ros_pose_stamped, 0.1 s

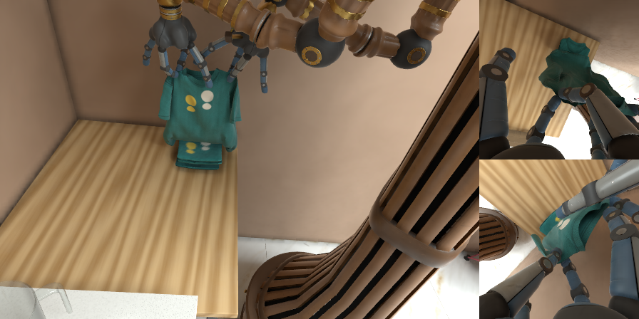R 541 76 404, 33 14 -93, 66 -74 12, 0, tips 0 -6 182, 116 0 177, 0 13 183, -123 0 175. L 668 194 397, 7 -15 -99, 26 -95 17, 0, tips 0 11 175, 115 0 177, -1 -8 173, -116 0 177. Camera -48 805 827, 44 -64 -63, -76 -64 12
right_pose: {position: {x: 0.5409, y: 0.0763, z: 0.4036}, orientation: {x: -0.915, y: -0.360, z: -0.182, w: 0.004}}
right_gripper: {position: 0.0000}
right_thumb: {thumb_x: 0.0000, thumb_y: -0.0062, thumb_z: 0.1820}
right_index: {index_x: 0.1160, index_y: 0.0001, index_z: 0.1769}
right_middle: {middle_x: 0.0000, middle_y: 0.0129, middle_z: 0.1827}
right_ring: {ring_x: -0.1227, ring_y: 0.0000, ring_z: 0.1749}
left_pose: {position: {x: 0.6681, y: 0.1942, z: 0.3966}, orientation: {x: 0.987, y: 0.136, z: 0.026, w: 0.081}}
left_gripper: {position: 0.0001}
left_thumb: {thumb_x: 0.0000, thumb_y: 0.0114, thumb_z: 0.1752}
left_index: {index_x: 0.1154, index_y: -0.0001, index_z: 0.1769}
left_middle: {middle_x: -0.0005, middle_y: -0.0083, middle_z: 0.1731}
left_ring: {ring_x: -0.1160, ring_y: 0.0001, ring_z: 0.1766}

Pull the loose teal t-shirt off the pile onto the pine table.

right_pose: {position: {x: 0.5390, y: 0.0788, z: 0.4168}, orientation: {x: -0.916, y: -0.359, z: -0.178, w: 0.010}}
right_thumb: {thumb_x: 0.0000, thumb_y: 0.0134, thumb_z: 0.1721}
right_index: {index_x: 0.1164, index_y: 0.0001, index_z: 0.1766}
right_middle: {middle_x: -0.0001, middle_y: -0.0144, middle_z: 0.1664}
right_ring: {ring_x: -0.1288, ring_y: 0.0000, ring_z: 0.1706}
left_pose: {position: {x: 0.6656, y: 0.1964, z: 0.4098}, orientation: {x: 0.986, y: 0.135, z: 0.031, w: 0.090}}
left_gripper: {position: 0.0004}
left_thumb: {thumb_x: 0.0000, thumb_y: 0.0063, thumb_z: 0.1723}
left_index: {index_x: 0.1155, index_y: -0.0001, index_z: 0.1769}
left_middle: {middle_x: -0.0005, middle_y: -0.0013, middle_z: 0.1690}
left_ring: {ring_x: -0.1156, ring_y: 0.0001, ring_z: 0.1768}
